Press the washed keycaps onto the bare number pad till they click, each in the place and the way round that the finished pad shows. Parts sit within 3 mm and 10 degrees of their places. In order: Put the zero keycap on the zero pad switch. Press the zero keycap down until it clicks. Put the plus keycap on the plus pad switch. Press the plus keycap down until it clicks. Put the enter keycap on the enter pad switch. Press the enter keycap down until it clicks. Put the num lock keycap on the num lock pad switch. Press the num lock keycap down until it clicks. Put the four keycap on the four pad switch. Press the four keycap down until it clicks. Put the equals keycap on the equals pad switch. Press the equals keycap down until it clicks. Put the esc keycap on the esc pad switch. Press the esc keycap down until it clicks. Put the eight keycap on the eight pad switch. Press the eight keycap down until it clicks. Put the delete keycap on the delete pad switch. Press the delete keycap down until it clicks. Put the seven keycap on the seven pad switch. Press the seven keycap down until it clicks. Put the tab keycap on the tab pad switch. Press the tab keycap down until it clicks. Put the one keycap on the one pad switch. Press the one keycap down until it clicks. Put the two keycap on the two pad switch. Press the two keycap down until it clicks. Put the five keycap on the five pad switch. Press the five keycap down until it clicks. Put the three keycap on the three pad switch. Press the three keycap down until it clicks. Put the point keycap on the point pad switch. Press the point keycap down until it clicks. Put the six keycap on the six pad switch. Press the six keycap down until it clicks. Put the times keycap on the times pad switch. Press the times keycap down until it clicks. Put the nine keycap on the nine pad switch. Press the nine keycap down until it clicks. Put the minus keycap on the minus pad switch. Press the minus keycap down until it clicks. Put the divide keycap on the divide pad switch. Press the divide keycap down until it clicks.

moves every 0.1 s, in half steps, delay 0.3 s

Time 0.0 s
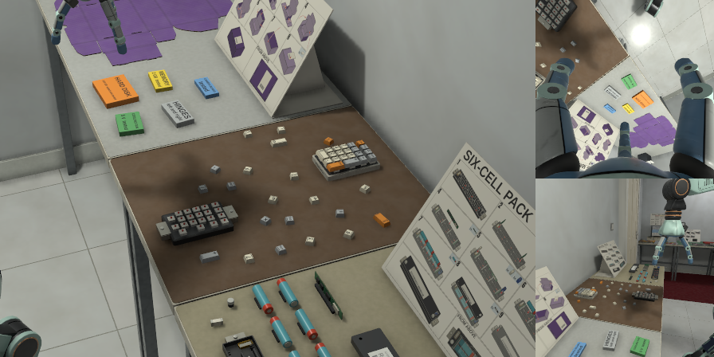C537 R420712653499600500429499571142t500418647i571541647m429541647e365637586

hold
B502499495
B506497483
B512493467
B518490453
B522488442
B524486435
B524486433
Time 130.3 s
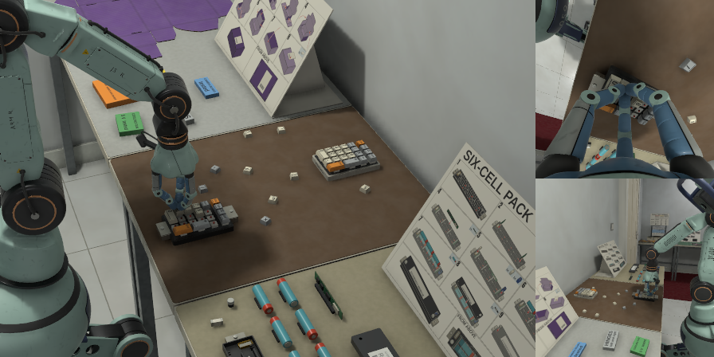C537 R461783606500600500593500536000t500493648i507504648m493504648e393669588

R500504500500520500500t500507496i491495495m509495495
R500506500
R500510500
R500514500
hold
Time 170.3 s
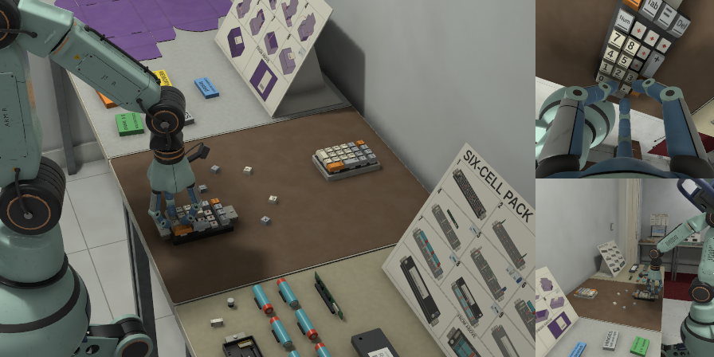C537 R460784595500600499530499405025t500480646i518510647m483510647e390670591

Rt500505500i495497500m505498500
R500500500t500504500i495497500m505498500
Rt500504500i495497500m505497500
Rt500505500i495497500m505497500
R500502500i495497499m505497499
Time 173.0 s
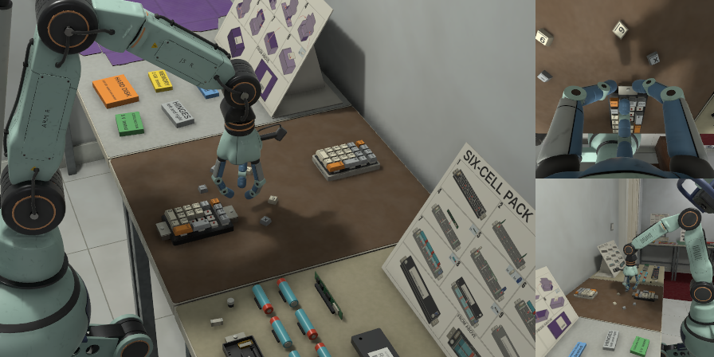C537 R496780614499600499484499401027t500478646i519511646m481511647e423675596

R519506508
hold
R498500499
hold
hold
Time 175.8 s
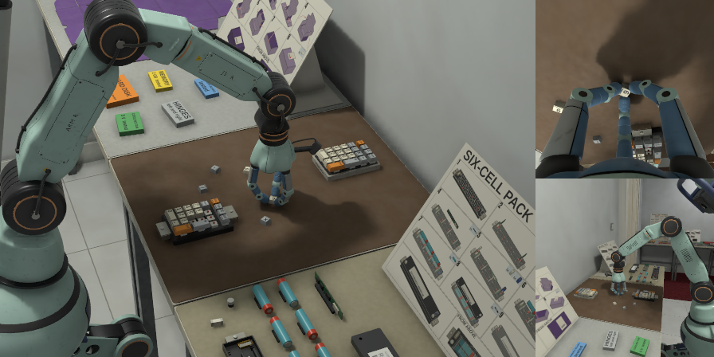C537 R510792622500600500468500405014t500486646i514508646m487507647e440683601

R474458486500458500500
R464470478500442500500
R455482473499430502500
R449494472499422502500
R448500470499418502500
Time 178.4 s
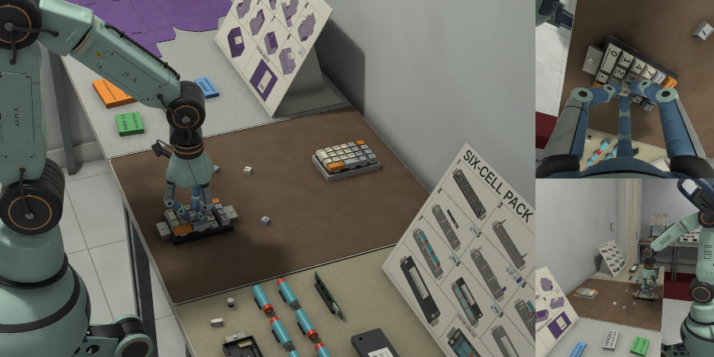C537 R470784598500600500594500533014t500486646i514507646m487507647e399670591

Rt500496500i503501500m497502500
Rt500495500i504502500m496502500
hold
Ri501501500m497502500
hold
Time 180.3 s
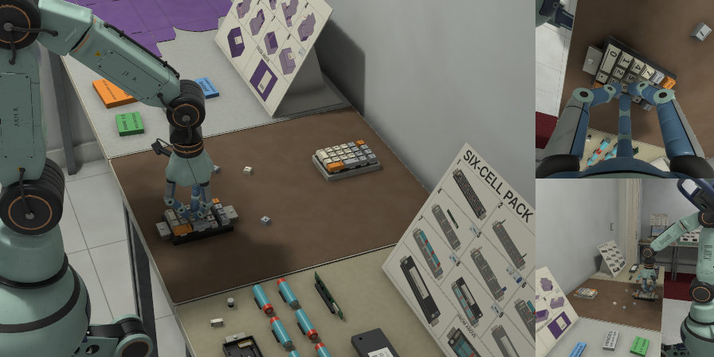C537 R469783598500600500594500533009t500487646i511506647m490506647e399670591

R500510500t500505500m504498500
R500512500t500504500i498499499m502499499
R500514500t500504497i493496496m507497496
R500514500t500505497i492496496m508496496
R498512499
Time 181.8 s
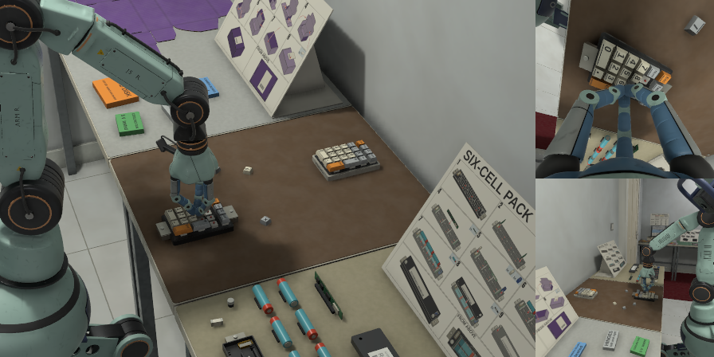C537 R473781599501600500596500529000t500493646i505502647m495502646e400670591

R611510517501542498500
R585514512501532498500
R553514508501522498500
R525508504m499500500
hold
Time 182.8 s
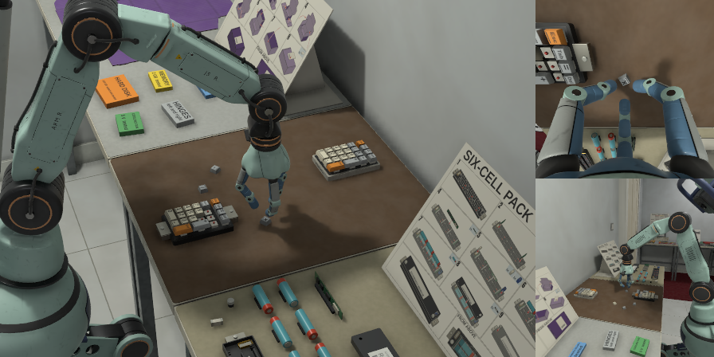C537 R506783604500600500599500485028t500478647i519511647m481511647e431678595

R499532502500502500500
R498528499
R500520500t500501500i499499500m501499500
R500512500t500504499i495497498m505497498
R500506500t500505500i496497500m504498500
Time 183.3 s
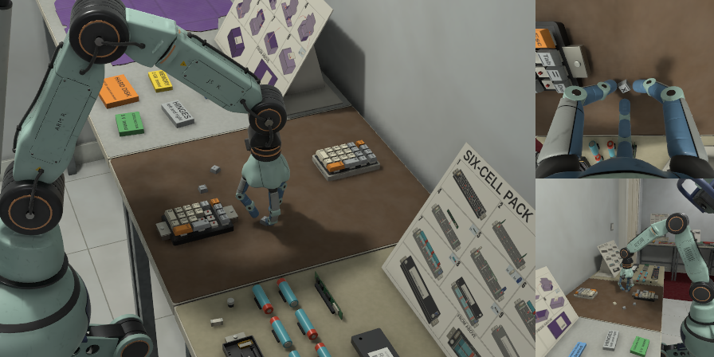C537 R507790604500600500599500484028t500478647i519511647m481511647e434679596

Rt500505500i496498500m504498500
Rt500504501i497498501m503499501
Rt500505500i496498500m504498500
Rt500500499i496498500m500500499
Rt500499499i495497500m499500499
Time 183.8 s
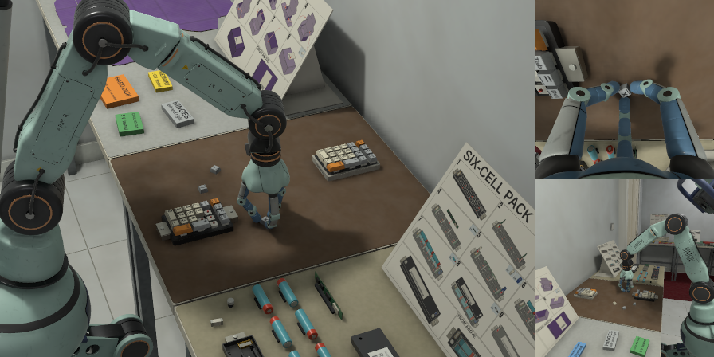C537 R506792604500600500599500484018t500483647i515508646m485509647e435680596

Rt500504498i497498498m504497498
Rt500507498i496498497m507496498
Rm506496498
Rt500504499
hold
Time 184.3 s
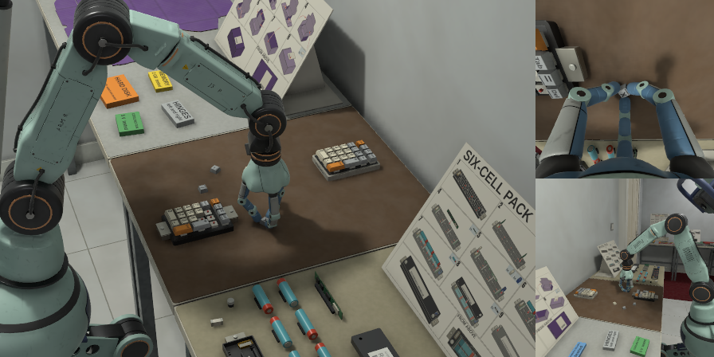C537 R507792604500600500599500484014t500485646i511506647m486508646e435680596

hold
R500488500
R500474500
R500462500
R500454500500498500500
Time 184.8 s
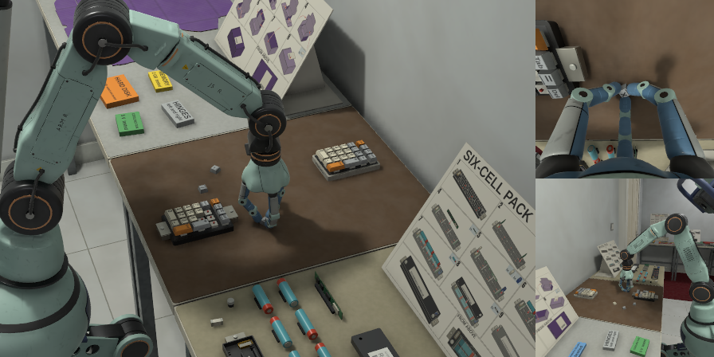C537 R506792604500600500599500484013t500485647i511506646m486509647e435679596

R496458500500488500500t500505498i498499499m506496497
R489470499500474500500
R485484499500456500500
R478496499499442502500i497498499m506495497
R473500499499428502500t500505498
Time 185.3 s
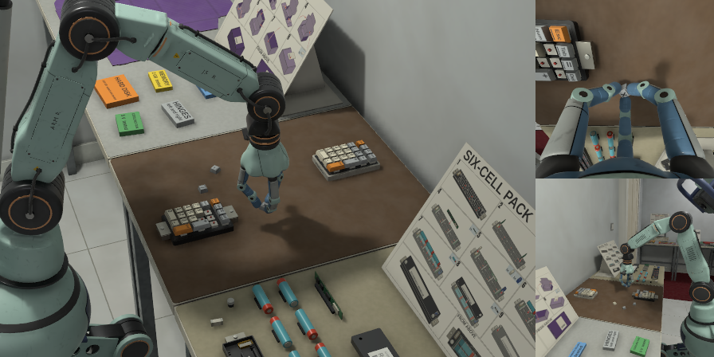C537 R506781604500600500600500491013t500486647i511506646m487509647e430677595

R470500497499420502500
R468500496499416502500
R467500498499416502500
R469500499500416500500
R470500497500416500500
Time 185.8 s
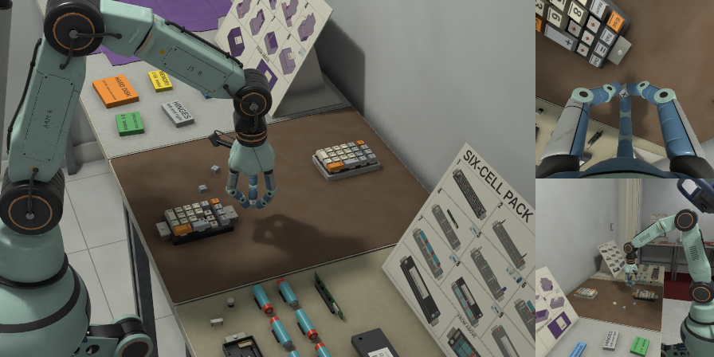C537 R499780603500600500585500552013t500486647i511506646m487509647e424675595

R468500496499414502500
R468500496499416502500
R469500499499416502500
R469500499499414502500
R470500497499414502500
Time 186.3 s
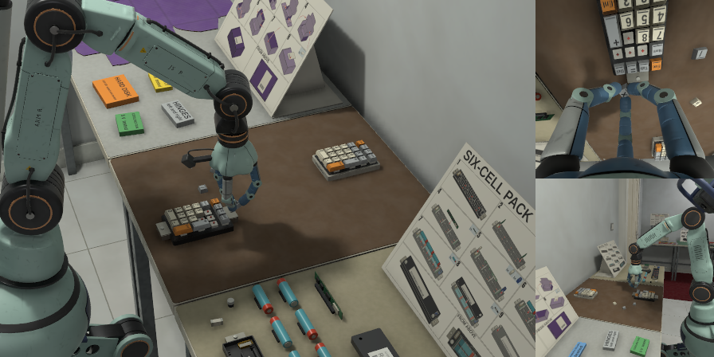C537 R490780603500600500520500598013t500486647i511506646m487509647e416672594

R470502497499418502500
R471506498500428500500
R476510498500438500500
R485512499499456502500
R491514500499472502500
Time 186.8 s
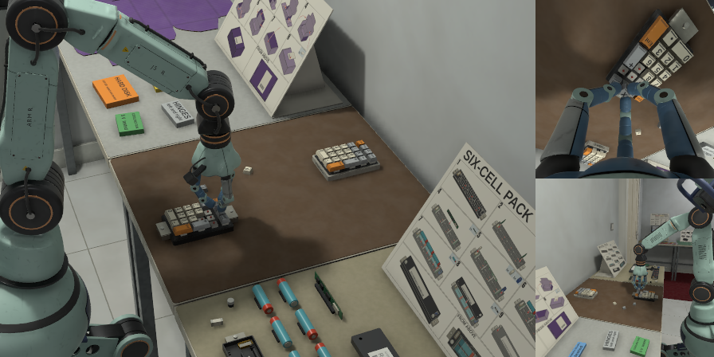C537 R481780602500600500444500583013t500486647i511506646m487509647e409671593

R496508500500486500500
Ri496499498m507494496
hold
hold
R501504498500504500500
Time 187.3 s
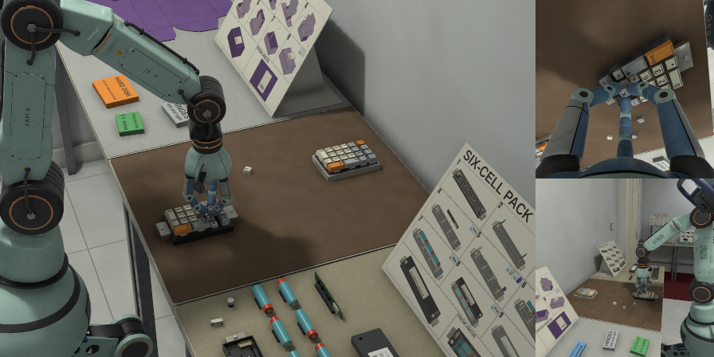C537 R478783602500600500422500562013t500486647i511506646m487509647e407671592

R499508497500508500500
R499510497
R500508500
R500504500
Rt500504498i498499499m505496497
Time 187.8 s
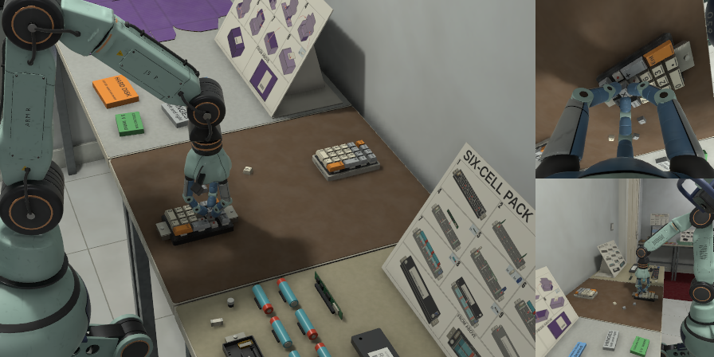C537 R478784601500600500424500565012t500486647i511507646m487509646e408671592

R500500500t500501499i499500499m502499499
Rt500499500i501501500m499501500
Rt500497500i503502500m497501500
Rt500495500i504503500m496502500
Rt500494500i505503501m495502500
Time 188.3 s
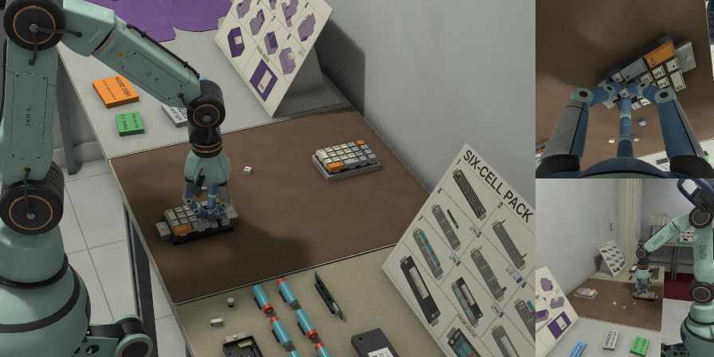C537 R478785601500600500424500565013t500485647i511507646m487509647e408671592

Rt500496500m498500500
Rt500499500
Ri502500500
hold
hold
R500494500t500505500i496498500m504497500
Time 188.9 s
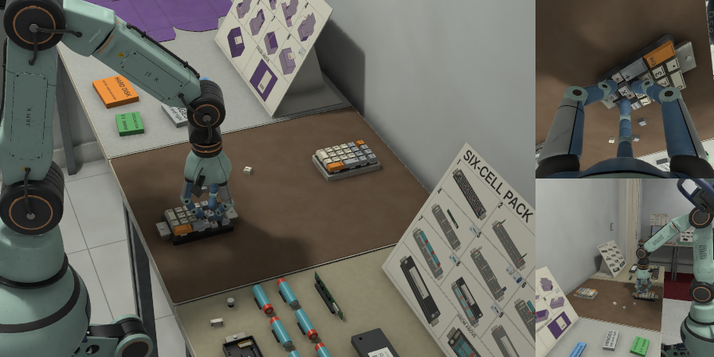C537 R478785601500600500424500565025t500480647i517510647m482511647e408671592

R502486501
Rt500505500i496498500m504497500
Rt500505500i496497500m504497500
Rt500505500i496497500m504498500
Rt500505500i496497500m505498500
Rt500505500i495498500m505498500
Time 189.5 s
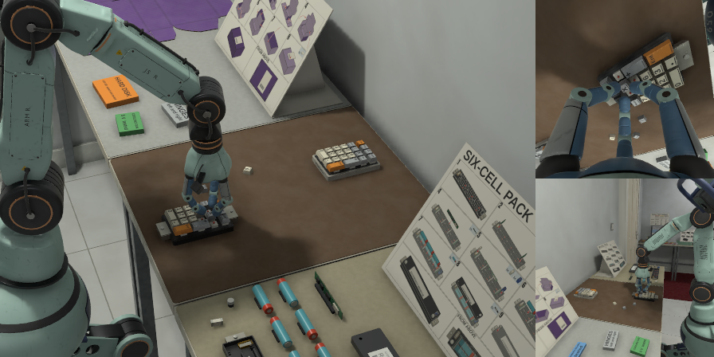C537 R478783602500600500424500565015t500485647i514508647m486508647e407671592

R500502500t500505500i495498500m505497500
R500506500t500505500i495498500m505497500
R500510500t500504500i495497500m505497500
R500512500t500505498i494496497m506496497
R498514499t500510495i489493493m511493493
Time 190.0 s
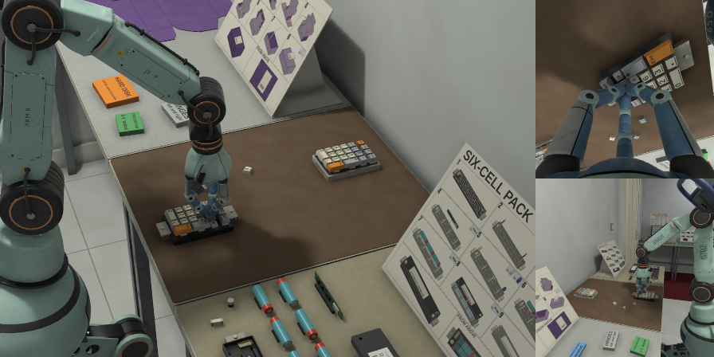C537 R478783601500600500424500565001t500492647i508505647m492505647e407671592

R498514499t500519489i477486483m522486483
Rt500527482i468481471m531481472
Rt500526482m531481472
hold
Rm530481473
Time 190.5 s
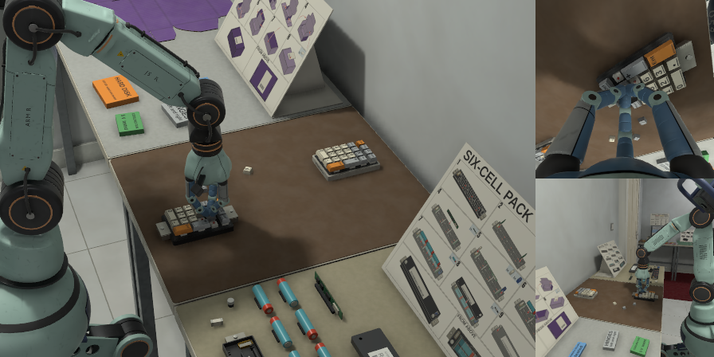C537 R478784601500600500424500565000t500495647i507504647m495504646e408671592

R502498501
R503486504t500524483i469482472
R508476515500498500500t500515489i478487482m520487483
R511476531500494500500t500497497i497498494m502498495
R520486552500488500500t500484500i512506499m487506500
R530496571500484500500t500485501i513507501m486507501
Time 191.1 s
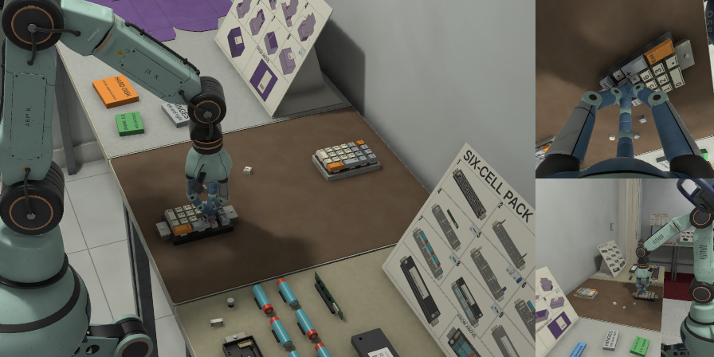C537 R479782602500600500424500565000t500496646i506504647m495504646e407671592

R537500586502482501500t500487502
R540500599502480501500i506504501
R542500603503478499500t500498500
R540502602503478499500i501501500
R537508591503480499500
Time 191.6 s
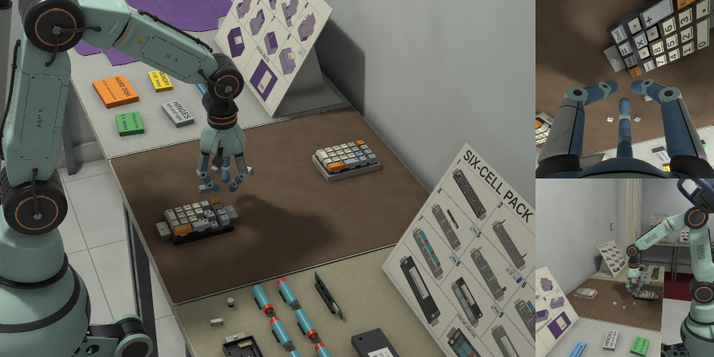C537 R486780620499600499416500554025t500479647i517510647m482510647e415672594

R531512576501484498500
R521514553501488498500
R514512533503492499500
R508506515
hold
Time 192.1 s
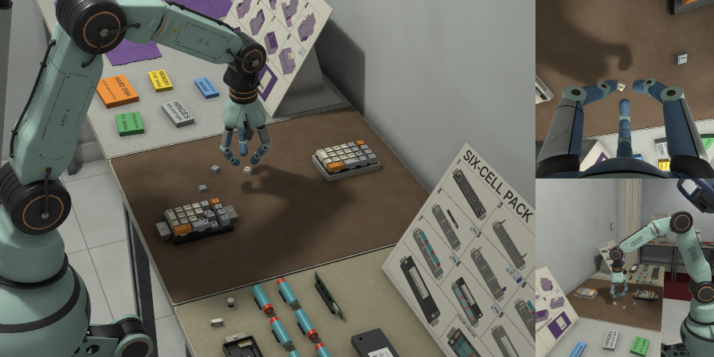C537 R495782645500600499407500538028t500478647i519511647m481511647e429678603

hold
hold
hold
R499512497
R499524497
R498532499
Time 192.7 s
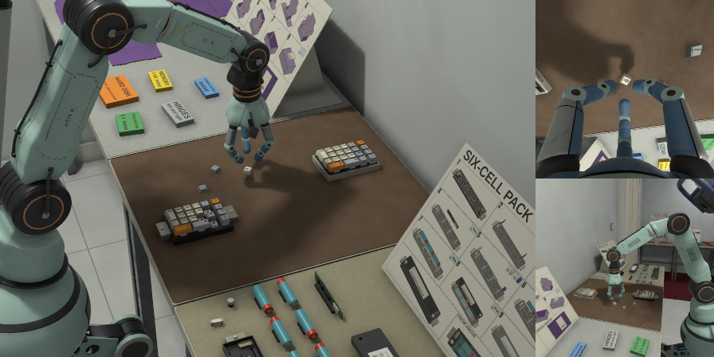C537 R497783648500600500407500536028t500478647i519511647m481511647e432680605

R500532500
R500526500
R498520499i499500500m501500500
R500512500t500504499i495497498m505497498
R500506500t500505500i496497500m505498500
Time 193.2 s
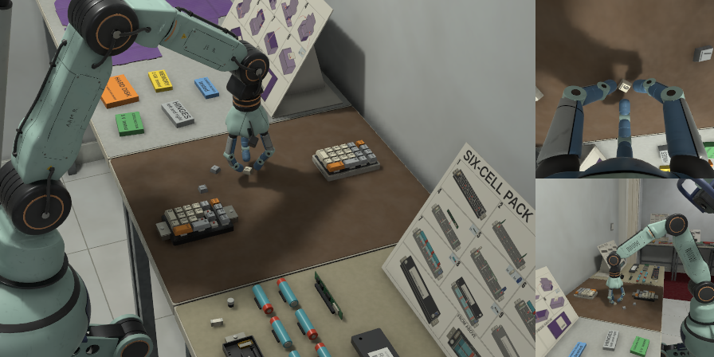C537 R496789647500600500407500536028t500478647i519511647m481511647e434681606

Ri496497500m504498500
Rt500504501i497498501m503498501
Rt500504500i496498500m504498500
Rt500505500i496498500m504498500
Rt500501500i499500500m501500500
